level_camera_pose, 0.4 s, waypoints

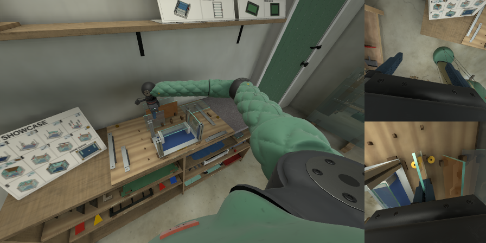R -191 562 639, 0 100 0, -45 0 89, 4. L -730 105 34, 0 100 0, 89 0 45, 110. Base. Head -27 43. Camera 1539, 0 69 72, 100 -1 0
R452641410500600500455500589004 L318526258500600500589500545110 B500500500 E500500

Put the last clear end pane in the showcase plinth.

R453609405500600500459500591000 E501500
